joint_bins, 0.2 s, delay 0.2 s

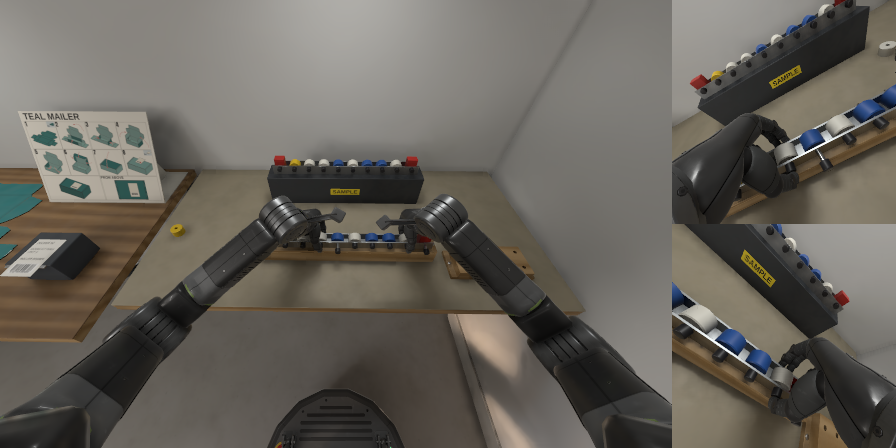R joints 38 33 -38 109 22 -89 40, 510 -197 68, 0 -7 -100, 100 -1 0, 42, tips 15 17 125, 24 74 125, 6 74 125, -10 41 58, -22 40 53. L joints 43 21 -48 104 23 -83 55, 512 43 68, -1 -21 -98, -100 1 0, 42, tips 14 -18 124, 23 -75 125, 6 -75 125, -9 -40 58, -22 -39 53. Torso joints 295. Base. Head 0 45. Camera 93 -1 585, 68 0 -73, 0 -100 0

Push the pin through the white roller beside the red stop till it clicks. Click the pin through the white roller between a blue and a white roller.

127 129 129 131 128 127 129 176 128 121 128 128 141 128 129 141 128 128 127 132 128 128 130 127 128 128 130 128 127 129 179 129 136 128 128 116 128 129 116 128 128 128 132 129 129 130 128 128 128 128 128 128
